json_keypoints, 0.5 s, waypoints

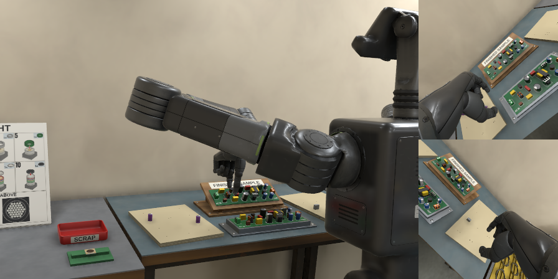R 445 -242 945, 0 0 -100, 97 25 0, 24, tips 15 19 124, 15 74 125, 6 43 74, -10 40 66, -21 39 59. L 452 174 931, 2 0 -100, -99 14 -2, 24, tips 15 -20 124, 15 -74 126, 6 -43 74, -10 -41 66, -22 -40 59. Camera -658 727 1301, 90 -38 -19, -38 -92 6
{"right": {"points": [445.0, -242.6, 1064.6, 423.3, -247.7, 944.6, 466.2, -236.5, 944.6], "thumb": [14.7, 19.5, 124.2], "index": [15.1, 74.5, 125.1], "middle": [6.1, 43.3, 74.5], "ring": [-9.9, 40.2, 65.8], "little": [-21.3, 39.0, 59.3]}, "left": {"points": [449.8, 174.5, 1050.7, 430.5, 177.2, 930.3, 474.3, 170.8, 931.2], "thumb": [15.1, -19.5, 124.4], "index": [15.0, -74.4, 125.7], "middle": [6.2, -43.2, 73.9], "ring": [-9.7, -40.5, 66.1], "little": [-21.6, -39.5, 59.4]}}

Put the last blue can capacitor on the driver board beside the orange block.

{"right": {"points": [444.1, -241.5, 1064.7, 422.2, -246.7, 944.8, 465.3, -235.5, 944.7], "thumb": [14.8, 20.0, 124.2], "index": [14.4, 74.5, 125.0], "middle": [5.9, 43.3, 73.8], "ring": [-10.0, 40.2, 65.7], "little": [-21.0, 39.0, 59.3]}, "left": {"points": [435.8, 310.8, 1065.5, 414.8, 316.5, 945.4, 457.8, 305.7, 945.6], "thumb": [15.3, -19.8, 124.4], "index": [14.9, -74.4, 125.7], "middle": [6.2, -43.2, 73.1], "ring": [-9.8, -40.6, 66.2], "little": [-21.2, -39.5, 58.8]}}
